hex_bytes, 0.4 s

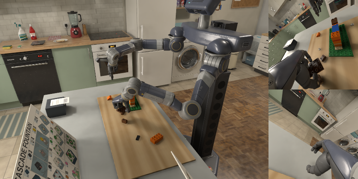R -188 570 1274, 1 100 0, -21 0 98, 50, tips 15 14 124, 24 79 126, 7 79 125, -10 40 66, -21 39 59. L -86 626 903, 2 100 2, 74 0 -67, 26, tips 17 -19 107, 16 -76 108, 6 -45 63, -10 -42 57, -22 -41 52. Base. Camera 699, -1 47 88, 100 3 0

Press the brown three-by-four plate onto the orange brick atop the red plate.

8008048018008008007B5800800800800800800800800800800800800800800800C4C61E69E7AA85ECD2E17800800800800800800800800800800800800800800800800800800
